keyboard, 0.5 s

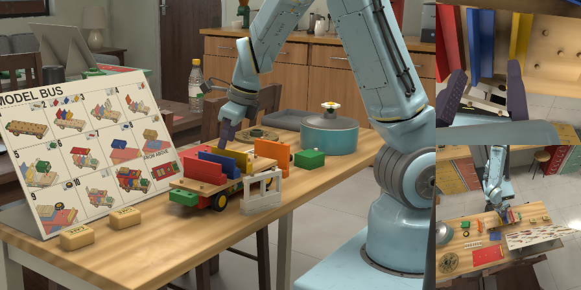R 29 344 1253, -25 96 13, 33 -4 94, 50. Camera 485, 0 28 96, 100 0 0

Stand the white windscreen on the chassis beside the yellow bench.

> d23 f1 s43 k1 q34 l2 z2
